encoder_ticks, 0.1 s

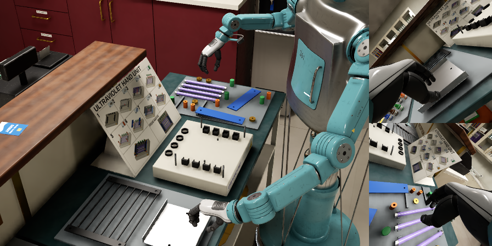R joints -29 49 29 120 59 -60 -4, 349 -440 154, 0 0 -100, 99 17 0, 29, tips 15 24 124, 24 69 125, 6 69 125. L joints 38 26 2 45 77 -56 -78, 599 362 70, 28 -21 -94, -76 55 -35, 27, tips 15 -25 124, 24 -67 125, 7 -67 125. Torso joints 360. Base. Camera 845 1267 1070, -18 -81 -56, -97 23 -2
1724,2609,2382,3414,2715,1361,2001,29,15,24,124,24,69,125,6,69,125,2476,2340,2067,2556,2925,1408,1164,27,15,-25,124,24,-67,125,7,-67,125,360,0,0,2048

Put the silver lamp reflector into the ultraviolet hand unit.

1724,2609,2382,3413,2715,1361,2001,30,15,24,125,24,69,125,6,69,125,2477,2340,2067,2552,2924,1411,1160,23,15,-29,124,24,-65,125,6,-65,124,360,0,0,2048
